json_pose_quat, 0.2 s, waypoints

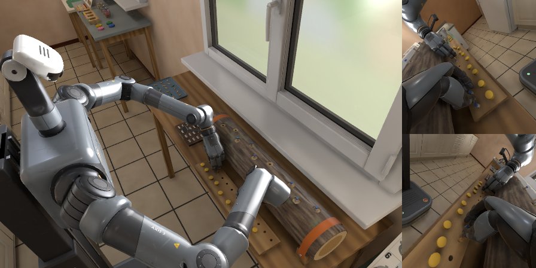R 526 -191 895, 0 0 -100, -13 99 0, 13, tips 16 32 124, 25 62 125, 6 62 124, -13 41 67. L 516 58 895, 1 0 -100, 4 100 0, 13, tips 17 -32 123, 25 -62 125, 6 -62 124, -13 -40 67. Base. Camera 197 -682 1802, 26 69 -67, 90 -43 -10
{"right": {"position": [0.526, -0.191, 0.895], "rotation": [0.001, 0.066, -0.998, 0.001], "gripper": 0.013, "thumb": [0.016, 0.032, 0.124], "index": [0.025, 0.062, 0.125], "middle": [0.006, 0.062, 0.124], "ring": [-0.013, 0.041, 0.067]}, "left": {"position": [0.516, 0.058, 0.895], "rotation": [0.003, 0.022, 1.000, -0.001], "gripper": 0.013, "thumb": [0.017, -0.032, 0.123], "index": [0.025, -0.062, 0.125], "middle": [0.006, -0.062, 0.124], "ring": [-0.013, -0.040, 0.067]}, "base": [0.000, 0.000, 0.000]}

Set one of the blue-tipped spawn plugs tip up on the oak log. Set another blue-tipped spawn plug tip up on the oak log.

{"right": {"position": [0.527, -0.191, 0.896], "gripper": 0.000, "thumb": [0.016, 0.041, 0.124], "index": [0.023, 0.052, 0.125], "middle": [0.006, 0.053, 0.125], "ring": [-0.013, 0.040, 0.066]}, "left": {"position": [0.515, 0.058, 0.896], "rotation": [0.003, 0.020, 1.000, -0.001], "gripper": 0.000, "thumb": [0.017, -0.039, 0.123], "index": [0.025, -0.054, 0.125], "middle": [0.006, -0.053, 0.125]}}
